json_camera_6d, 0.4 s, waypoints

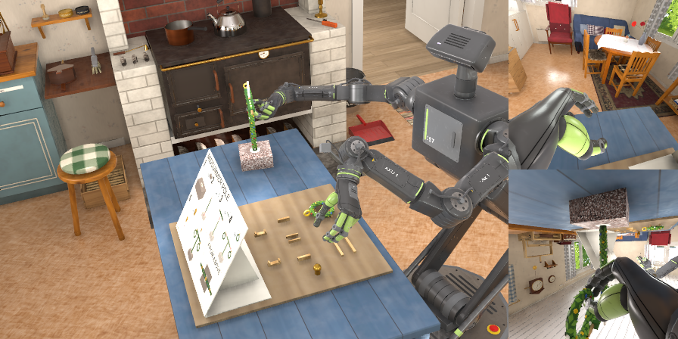R -15 -241 2196, -77 -17 -61, 12 91 -40, 7, tips 15 34 124, 24 56 125, 6 56 125, -10 43 56, -22 41 51. L 175 152 1460, -57 79 24, -37 -50 79, 46, tips 15 -16 125, 24 -78 126, 6 -78 125, -10 -40 66, -21 -39 59. Base. Camera 1199, -9 -83 -55
{"right": {"position": [-0.015, -0.241, 2.196], "rotation": [-0.623, 0.386, 0.680, 0.123, 0.908, -0.402], "gripper": 0.007, "thumb": [0.015, 0.034, 0.124], "index": [0.024, 0.056, 0.125], "middle": [0.006, 0.056, 0.125], "ring": [-0.010, 0.043, 0.056], "little": [-0.022, 0.041, 0.051]}, "left": {"position": [0.175, 0.152, 1.460], "rotation": [-0.738, -0.358, -0.572, -0.366, -0.499, 0.785], "gripper": 0.046, "thumb": [0.015, -0.016, 0.125], "index": [0.024, -0.078, 0.126], "middle": [0.006, -0.078, 0.125], "ring": [-0.010, -0.040, 0.066], "little": [-0.021, -0.039, 0.059]}, "base": [0.000, 0.000, 0.000]}

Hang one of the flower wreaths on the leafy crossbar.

{"right": {"position": [-0.015, -0.241, 2.194], "rotation": [-0.642, 0.375, 0.669, 0.126, 0.912, -0.391], "gripper": 0.000, "thumb": [0.016, 0.043, 0.121], "index": [0.023, 0.051, 0.124], "middle": [0.006, 0.053, 0.124], "ring": [-0.011, 0.043, 0.056], "little": [-0.021, 0.041, 0.052]}, "left": {"position": [0.175, 0.152, 1.460], "rotation": [-0.738, -0.358, -0.572, -0.366, -0.499, 0.785], "gripper": 0.046, "thumb": [0.015, -0.016, 0.125], "index": [0.024, -0.078, 0.126], "middle": [0.006, -0.078, 0.125], "ring": [-0.010, -0.040, 0.066], "little": [-0.021, -0.040, 0.059]}, "base": [0.000, 0.000, 0.000]}
